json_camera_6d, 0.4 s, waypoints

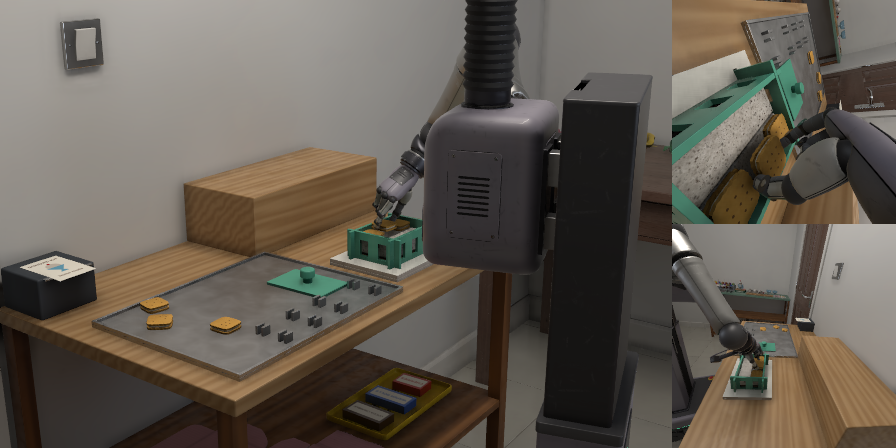R 100 -5 1840, -30 81 49, -62 22 -75, 24, tips 13 14 104, 12 65 105, 6 37 53, -8 36 47. Base. Camera 1421, -1 -95 -30
{"arm": {"position": [0.100, -0.005, 1.840], "rotation": [0.723, 0.536, -0.437, -0.620, 0.224, -0.752], "gripper": 0.024, "thumb": [0.013, 0.014, 0.104], "index": [0.012, 0.065, 0.105], "middle": [0.006, 0.037, 0.053], "ring": [-0.008, 0.036, 0.047]}, "base": [0.000, 0.000, 0.000]}

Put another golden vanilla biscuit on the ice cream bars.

{"arm": {"position": [0.097, -0.021, 1.832], "rotation": [0.723, 0.536, -0.437, -0.620, 0.225, -0.751], "gripper": 0.030, "thumb": [0.012, 0.010, 0.104], "index": [0.012, 0.068, 0.105], "middle": [0.006, 0.036, 0.054], "ring": [-0.008, 0.034, 0.047]}, "base": [0.000, 0.001, 0.000]}
